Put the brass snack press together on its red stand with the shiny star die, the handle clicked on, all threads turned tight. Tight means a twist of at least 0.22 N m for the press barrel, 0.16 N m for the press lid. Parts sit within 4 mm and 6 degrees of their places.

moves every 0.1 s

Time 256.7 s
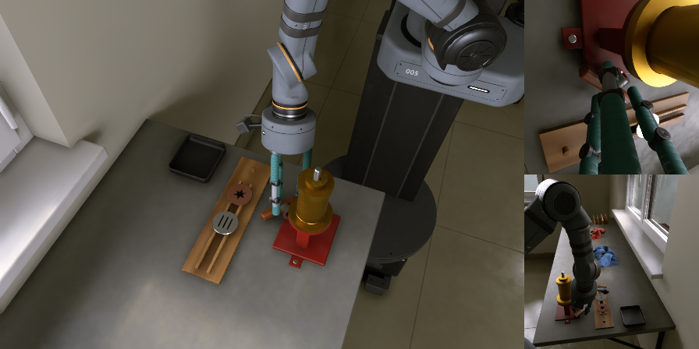C554 R511698377499593463539466414043e529573405

R501507495
hold
hold
R500500500500500500477
R500502500
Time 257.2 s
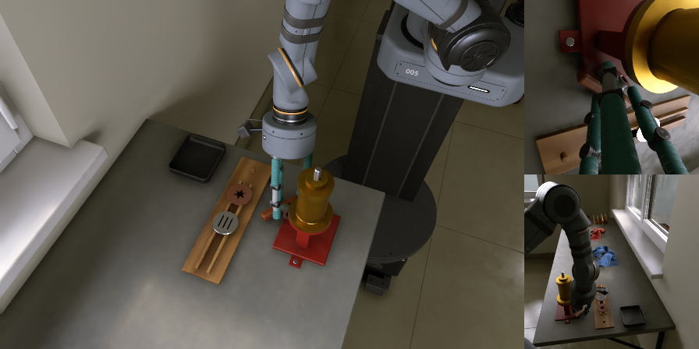C554 R511700376498593463539466414040e529575404

hold
hold
hold
R500498501
R499490506500498501500
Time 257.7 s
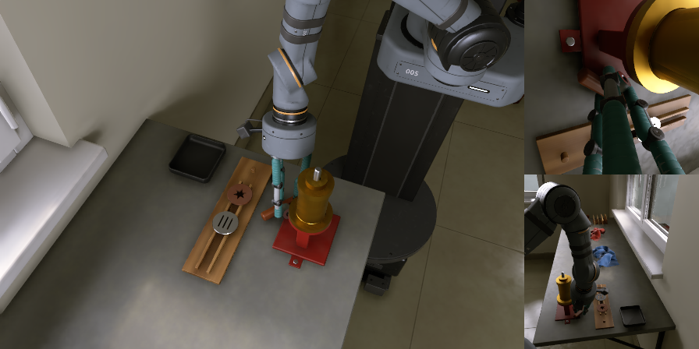C554 R511700376498593463540466415029e529575405

R498480513498493502500
R497474517492480504500
R497472517487467507500
R498471517483461511500
R499469517480459514500
